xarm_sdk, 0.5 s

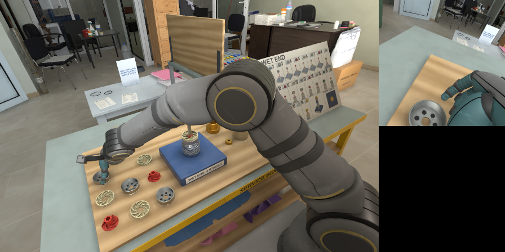R 542 343 821, 7 41 -91, 99 -17 0, 44, tips 12 1 104, 12 78 105, 6 36 62. Base. Camera 7 295 1273, 74 -37 -56, -49 -87 -7
arm.set_servo_cartesian([541.6, 343.1, 821.3, -179.7, -24.6, 80.3])
arm.set_gripper_position(462)
arm.move_thumb(12.2, 0.7, 104.4)
arm.move_index(12.2, 77.9, 105.4)
arm.move_middle(5.6, 36.3, 61.9)
base.move(0.0, 0.0, 0.0)

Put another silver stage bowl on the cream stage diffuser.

arm.set_servo_cartesian([544.9, 349.4, 806.5, -179.8, -24.7, 80.3])
arm.move_thumb(12.2, 0.8, 104.5)
arm.move_index(12.2, 78.1, 105.4)
arm.move_middle(5.6, 36.4, 62.0)
base.move(0.0, 0.1, 0.0)
